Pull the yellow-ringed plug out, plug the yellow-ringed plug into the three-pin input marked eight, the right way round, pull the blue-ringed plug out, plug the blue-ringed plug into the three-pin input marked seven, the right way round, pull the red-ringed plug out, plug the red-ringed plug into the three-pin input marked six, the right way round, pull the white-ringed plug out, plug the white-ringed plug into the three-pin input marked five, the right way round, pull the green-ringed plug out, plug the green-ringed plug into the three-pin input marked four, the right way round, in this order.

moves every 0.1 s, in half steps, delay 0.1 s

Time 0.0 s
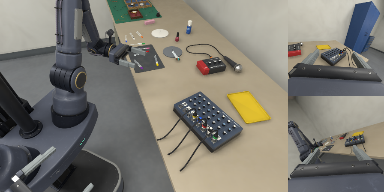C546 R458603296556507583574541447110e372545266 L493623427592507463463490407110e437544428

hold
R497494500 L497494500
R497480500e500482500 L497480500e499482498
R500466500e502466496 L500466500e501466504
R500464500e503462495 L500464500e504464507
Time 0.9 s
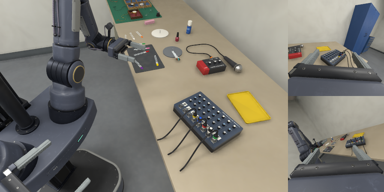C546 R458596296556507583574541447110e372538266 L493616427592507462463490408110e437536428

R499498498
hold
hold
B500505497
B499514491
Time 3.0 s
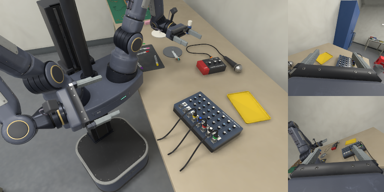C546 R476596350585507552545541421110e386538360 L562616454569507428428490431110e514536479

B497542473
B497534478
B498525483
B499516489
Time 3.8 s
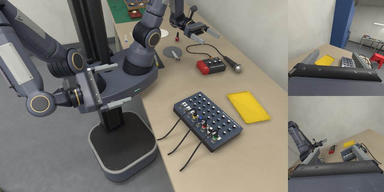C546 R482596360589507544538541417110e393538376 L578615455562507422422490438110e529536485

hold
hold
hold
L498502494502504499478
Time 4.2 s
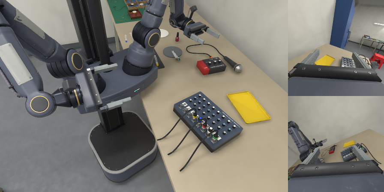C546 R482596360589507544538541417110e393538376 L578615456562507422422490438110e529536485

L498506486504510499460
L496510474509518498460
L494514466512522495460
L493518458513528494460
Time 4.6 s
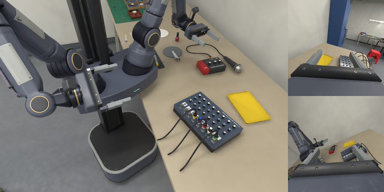C546 R482596360589507544538541417110e393538376 L578618450552511415415495447077e531537485

L493520456515532495460
L494522453517534496460
L492524451517534496473
L491522452516534494500
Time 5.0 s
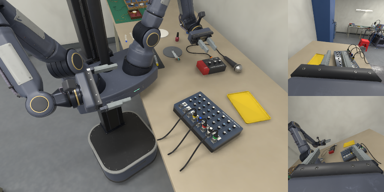C546 R482596360589507544538541417110e393538376 L577623439530520407405503470021e533538485

L492522454516534494500
L494524453517534496500
L492524454517534496500
L492522457516534494500
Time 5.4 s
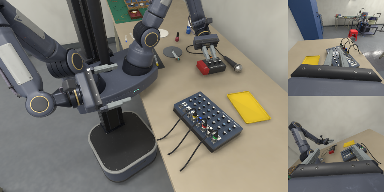C546 R482596360589507544538541417110e393538376 L575628429505532405400509497021e537540485

L493522458516534494500
L493522456516534494500
L493522456516534494500
L492522457516534494500
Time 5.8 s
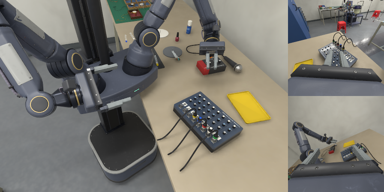C546 R482596360589507544538541417110e393538376 L574634419482543411404512525021e544543484

L493524458518532493500
L495522460516532494500
L495522460517534496500
L495522460517534496500
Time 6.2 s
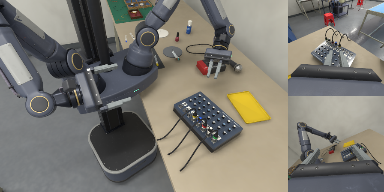C546 R482596360589507544538541417110e393538376 L573639409463555425414511550021e551547479

L495522460516534494500
L492524460516534494500
L492526460516534494500
L489530459516534494500
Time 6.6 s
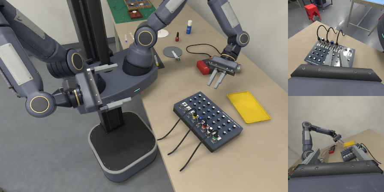C546 R482596360589507544538541417110e393538376 L572645400448565444431506572021e560553470

L485534461513530494500e532532451
L479536460512524495500e528532455
L476536466510518497500
L476532476506512498500
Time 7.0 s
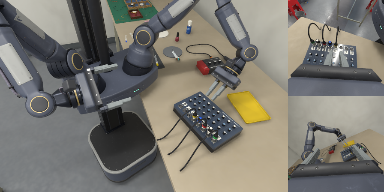C546 R483596360589507544538541417110e393538376 L568653391441571462446500584021e566560460

L481524484503506497500
L484516490
L488510495
L494506500
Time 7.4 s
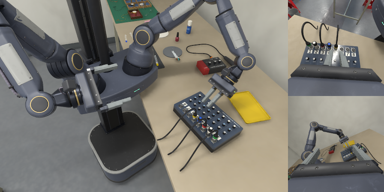C546 R482596360589507544538541417110e393538376 L565657389441572464448500586021e567562457

hold
L498498501
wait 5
L497498503
hold
hold
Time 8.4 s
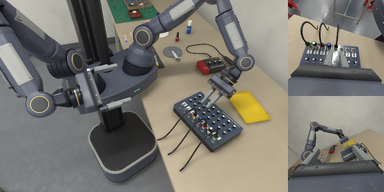C546 R482596360589507544538541417110e393538376 L565657389441572464448500586021e567562457

L498498501
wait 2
L494504500
L489510496
L484518493
L480524489
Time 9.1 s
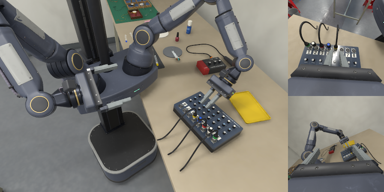C546 R482596360589507544538541417110e393538376 L563659388441572464448500586021e568563456

L474530485
L470532484
L473530487
L474526488
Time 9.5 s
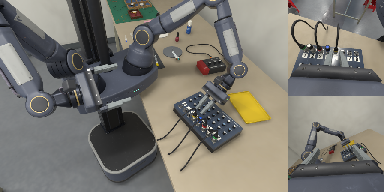C546 R482596360589507544538541417110e393538376 L558666384440572464448500586021e570566452

L482518492
L488512495
L493506498
hold
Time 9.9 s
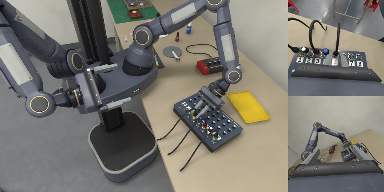C546 R482596360589507544538541417110e393538376 L555670383440572464448500586021e570568450

hold
L500498503500500500479
hold
hold
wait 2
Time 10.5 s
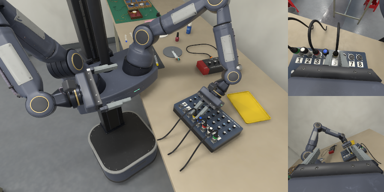C546 R482596360589507544538541417110e393538376 L555670383440572464448500586018e570568450

L498498501
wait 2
L498496501
L500492503498500501500
L500482503
L500474503
hold
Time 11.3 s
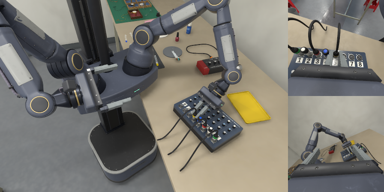C546 R483596359589507544538541417110e393538377 L555669383440572464448500585017e570567451

hold
L500498500
hold
hold
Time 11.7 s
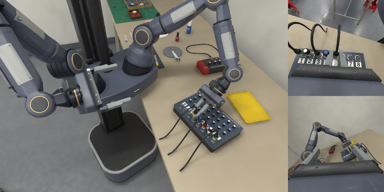C546 R482596360589507544538541417110e393538376 L555667383440571464448500586017e569566451

hold
L500492503
L500484503
L494480508
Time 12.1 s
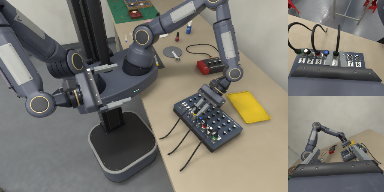C546 R482596360589507544538541417110e393538376 L555665383440571464448500585017e569565452

L486480517
L477486535
L468494551
L463500561
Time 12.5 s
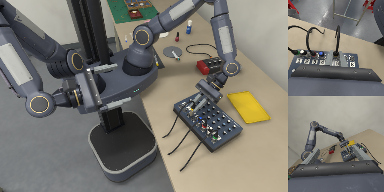C546 R482596360589507544538541417110e393538376 L551663388440572464448500585017e567561455

L459502566
L466504556
L472506545502500499500
L482506528
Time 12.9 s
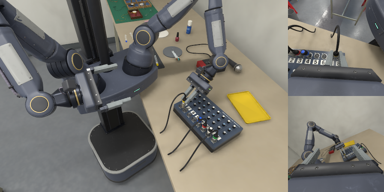C546 R482596360589507544538541417110e393538376 L544664401440572464448500585017e564557462

L492506512
L497506503
hold
hold
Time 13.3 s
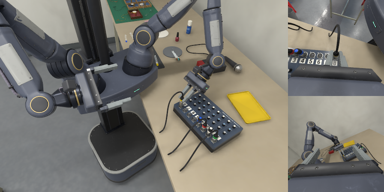C546 R482596360589507544538541417110e393538376 L542665403441572464448500585017e563557463

hold
L498504501
L498508501
L501508502
L501506502
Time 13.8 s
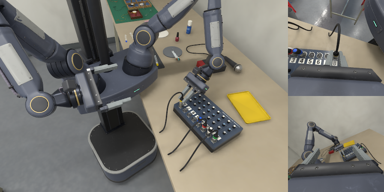C546 R482596360589507544538541417110e393538376 L542667403441572464448500585017e564558463

L498504501
hold
hold
L498506501
L498514501e513514502
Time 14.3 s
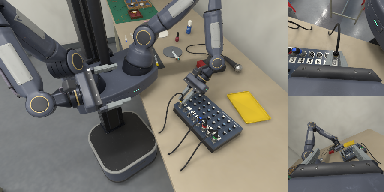C546 R482596360589507544538541417110e393538376 L542668403441572464448500585017e565559463

L498518501
L498516501
L498518501
L498518501
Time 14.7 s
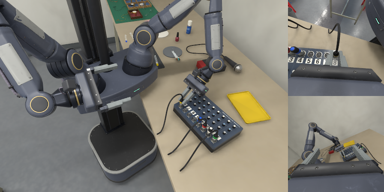C546 R482596360589507544538541417110e393538376 L542670403440572464448500585017e567561463

L498512501
hold
L498506501
L498502501
L498498501
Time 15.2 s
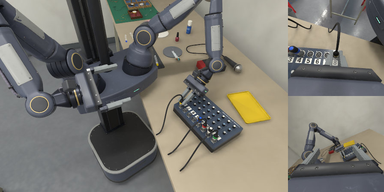C546 R482596360589507544538541417110e393538376 L542670403440571464448500585017e567561463

L498494501
hold
hold
hold
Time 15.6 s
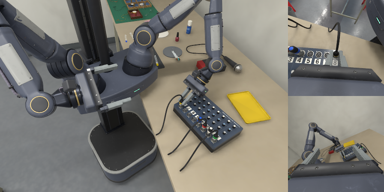C546 R482596360589507544538541417110e393538376 L542670403441572464448500585017e567561463

L500496503498500501510
L500496503498500501504
hold
hold
hold
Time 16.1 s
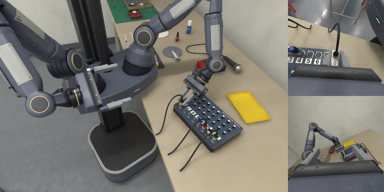C546 R482596360589507544538541417110e393537376 L542670403440572464448500585027e567561463

hold
hold
hold
hold
L504492505
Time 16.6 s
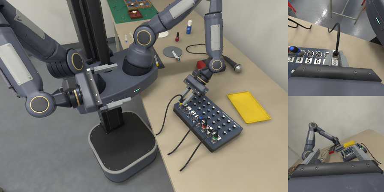C546 R482596360589507544538541417110e393538376 L542670403440572464448500585021e567561463

L513480510
L523470515
L528464518
L529466512
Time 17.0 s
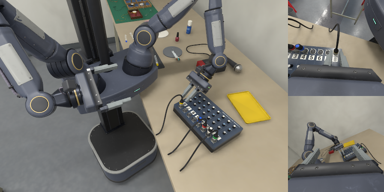C546 R482596360589507544538541417110e393538376 L547664406440572464448500585021e563557466

L533470501
L533482477
L533494453
L536500437
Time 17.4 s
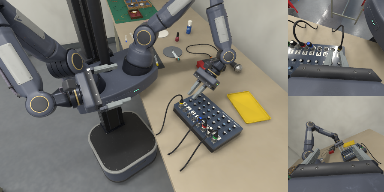C546 R482596360589507544538541417110e393538376 L554660403440572464448500585021e563556466

L539500432
L536500432
L532502436
L524506445
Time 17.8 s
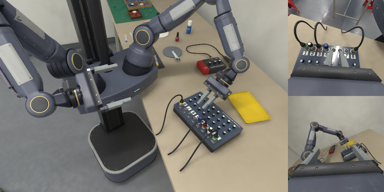C546 R482596360589507544538541417110e393537376 L563661386440572464448499586021e568564454

L515510456
L502510475
L494508490
L492506497
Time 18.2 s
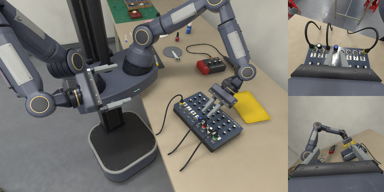C546 R482596360589507544538541417110e393537376 L565663379440572464448500585021e570567450

L493504498
hold
hold
hold
L496504498
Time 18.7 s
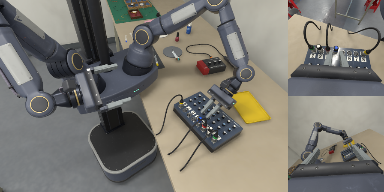C546 R482596360589507544538541417110e393537376 L564664379440572464448500585021e570568449

L492508497
L486514493
L482518492
L481520490
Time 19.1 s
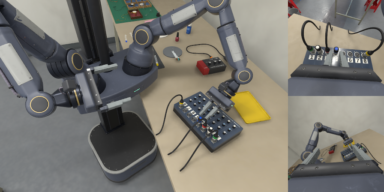C546 R482596360589507544538541417110e393537376 L562666377440572464448500585021e570569448

L482518492
L486514496
L492506499e504508502
hold
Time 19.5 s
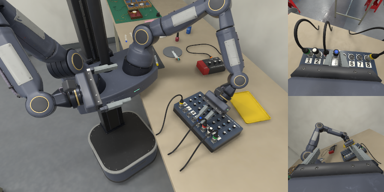C546 R482596360589507544538541417110e393537376 L559670376440572464448500585021e571571446

L498500501
hold
L500498500500500500479
L500498500
hold
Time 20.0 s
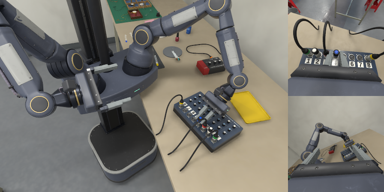C546 R482596360589507544538541417110e393538376 L559670376440572464448500585021e572572446

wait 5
L498496501
L500492503
L500482503
L500474503
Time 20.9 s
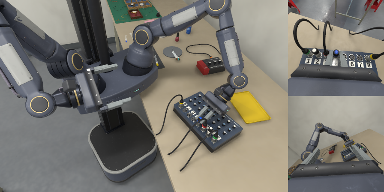C546 R483596359589507544538541417110e393538377 L559670376441572464448500585017e571571447

L500478503
L500490503
hold
hold
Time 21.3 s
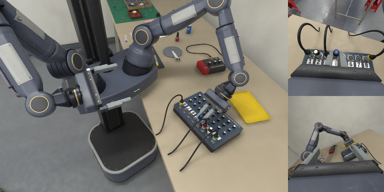C546 R482596360589507544538541417110e393538376 L559667376440572464448500585017e571569447

L500492503
L500484503
L494478508
L487480516
